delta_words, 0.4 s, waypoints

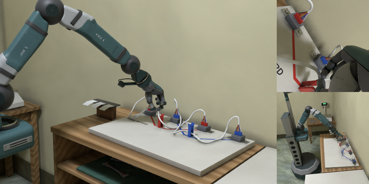R 92 420 1397, 24 94 -23, 69 0 72, 0, tips 18 37 107, 19 52 109, 7 44 67. Base. Camera 505, 0 24 97, 100 -2 0

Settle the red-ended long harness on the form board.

R right 7 up 1 away 20 tipnear 6 ccw 11 tipright 8t500504498i501496498m500500500 B500500500
